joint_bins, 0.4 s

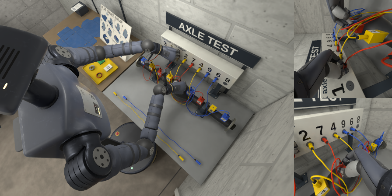R joints 21 1 -47 84 -24 -60 104, 580 51 161, 40 50 -77, 81 -59 3, 2, tips 19 34 125, 17 57 126, 7 44 67, -10 40 60, -21 41 54. L joints 29 36 -36 93 42 -39 -59, 641 197 228, 72 21 -66, -28 96 -1, 0, tips 20 -38 125, 15 -62 127, 7 -44 66, -10 -40 59, -21 -40 53. Torso joints 913. Base. Camera 271 -334 1027, 7 42 -91, 88 -46 -14

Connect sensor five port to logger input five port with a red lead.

124 131 127 140 127 123 126 0 128 130 127 129 126 127 128 128 125 128 128 127 128 129 126 122 130 131 139 120 125 135 0 128 126 127 129 131 126 128 127 127 127 127 128 128 127 127 128 128 128 128
